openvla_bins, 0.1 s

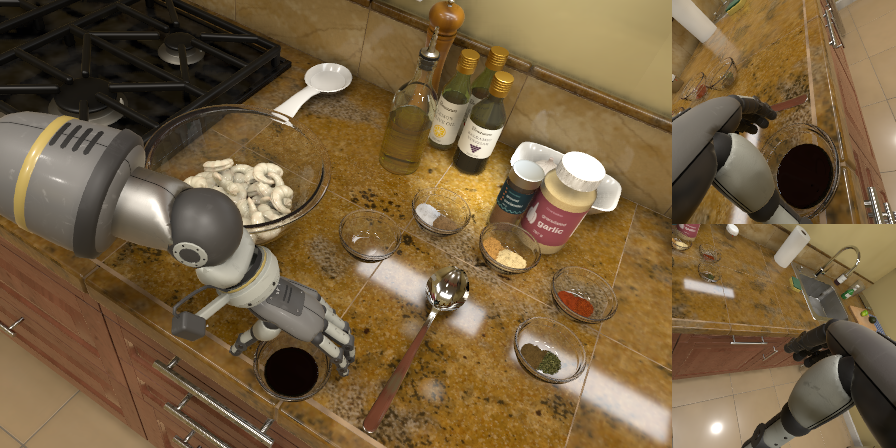R -69 164 95, -13 66 74, 96 -10 25, 81, tips 13 -10 103, 18 89 104, 3 90 105, -11 90 102, -24 88 86. L -51 153 609, -13 71 69, -99 -17 -2, 81, tips 13 22 97, 18 -100 97, 3 -100 99, -11 -101 95, -23 -97 79. Camera 1522, 13 -66 -74

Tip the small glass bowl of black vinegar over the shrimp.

128 128 128 128 128 128 255 128 128 128 128 128 128 128 128 128 128 128 128 128 128 128 128 128 129 128 128 128 255 128 128 128 128 128 128 128 128 128 128 128 128 128 128 128
